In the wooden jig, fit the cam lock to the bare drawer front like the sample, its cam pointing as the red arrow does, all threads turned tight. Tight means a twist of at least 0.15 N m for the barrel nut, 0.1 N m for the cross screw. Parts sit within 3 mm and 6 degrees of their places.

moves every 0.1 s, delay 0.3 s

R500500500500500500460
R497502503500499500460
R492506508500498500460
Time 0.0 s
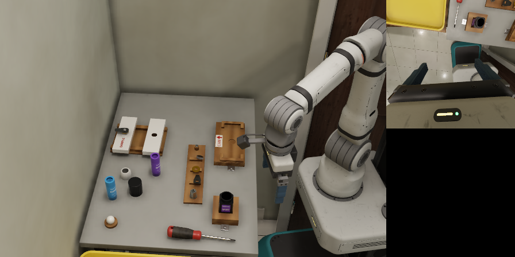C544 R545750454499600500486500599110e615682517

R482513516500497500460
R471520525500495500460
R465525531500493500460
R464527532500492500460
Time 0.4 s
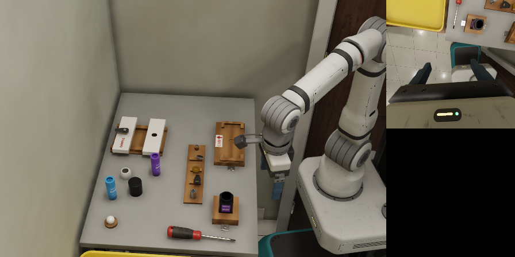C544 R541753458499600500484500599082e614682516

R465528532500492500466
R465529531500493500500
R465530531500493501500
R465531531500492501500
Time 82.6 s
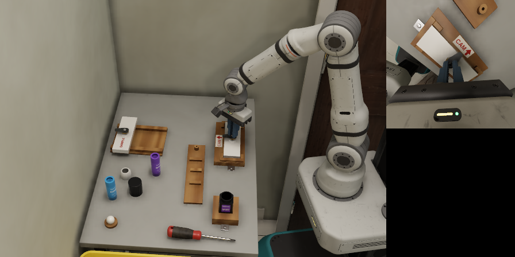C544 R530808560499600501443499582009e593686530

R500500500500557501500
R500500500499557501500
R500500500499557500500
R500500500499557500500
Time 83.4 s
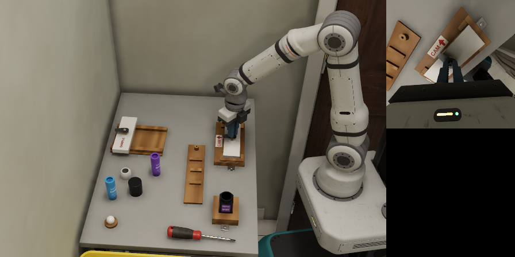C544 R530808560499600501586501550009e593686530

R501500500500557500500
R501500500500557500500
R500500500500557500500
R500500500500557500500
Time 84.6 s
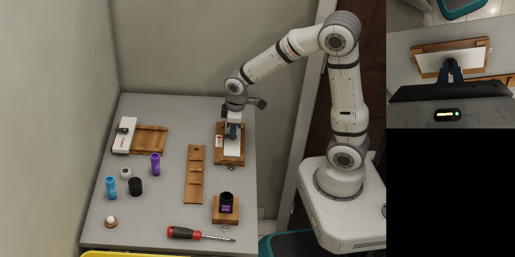C544 R530808560499600501484500401009e593686530

R500500500500500500508
hold
hold
R500500500500496500500
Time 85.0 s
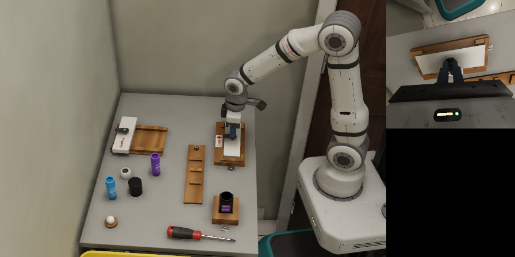C544 R530808560498600501482501402013e593686530

R500500500500476500500
R500500500500455500500
R500500500501445500500
R500500500501443500500
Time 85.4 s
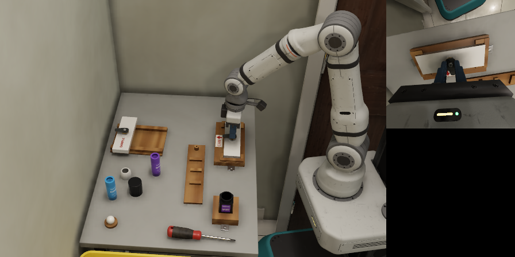C544 R530808560499600501488501401017e593686530

R500500500500442500500
R500499500500442499500
R500499500500442500500
R500500500500442500500
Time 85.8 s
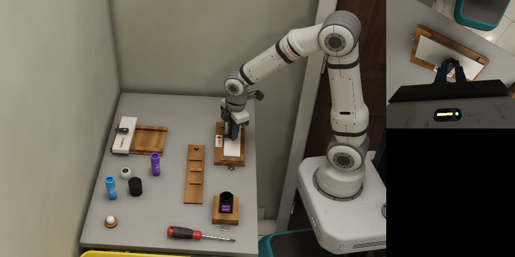C544 R530808560498600501562502422017e593686530

R500500500501443500500
R500500500501443500500
R500500500500442500500
R500500500500442500500
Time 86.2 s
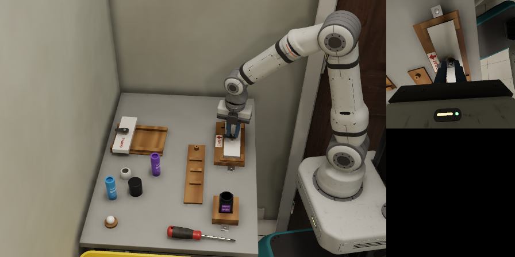C544 R530808560499600500600501494017e593686530

R500500500501442500500
R501500500501442500500
R500500500500442499500
R500500500500442499500
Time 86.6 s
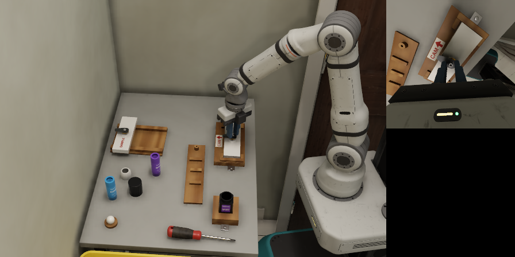C544 R530808560498600501571501570017e593686530

R500500500500442500500
R500499500501443500500
R500499500501443500500
R500500500500442500500
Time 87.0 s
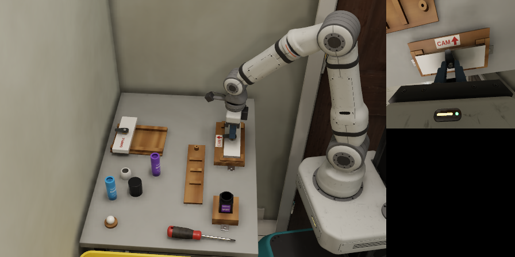C544 R530808560499600501495499600017e592686530

R500500500500442500500
R500500500500442500500
R500500500501442500500
R500500501500446500500
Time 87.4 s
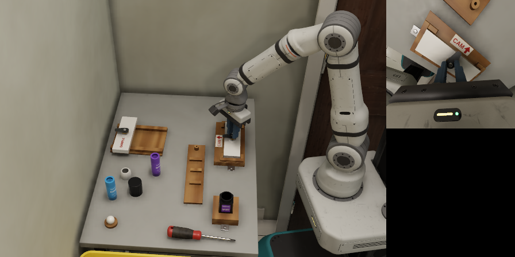C544 R530808560499600501423499564017e593686530

R500500500500466500500
R500500500500487500500
hold
R500500500500500500483
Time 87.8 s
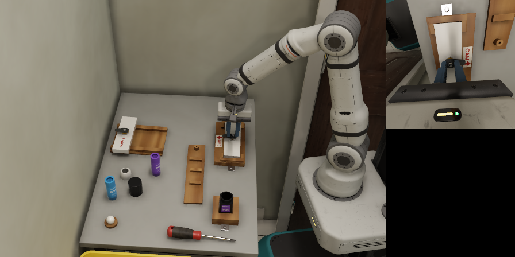C544 R530808560499600501400499491017e592686530

hold
hold
hold
R500499500500504500500
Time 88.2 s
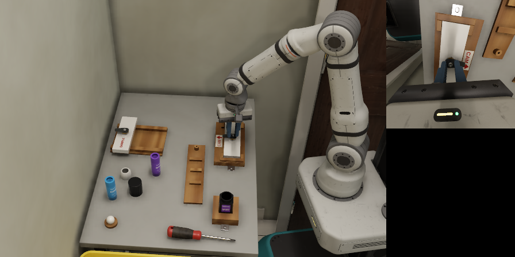C544 R530808560499600501401499486013e592686530

R500499500500521500500
R500500500500541500500
R500500500500551500500
R500499500500553500500
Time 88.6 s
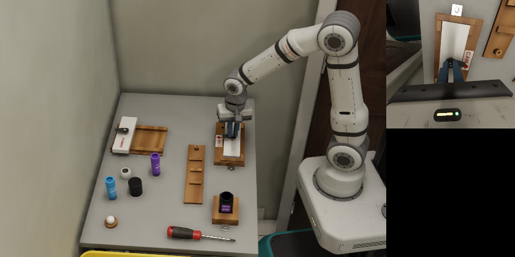C544 R530808560499600501400499491009e592686530

R500500500500553500500
R500500500500553501500
R500499500499553501500
R500499500499554500500
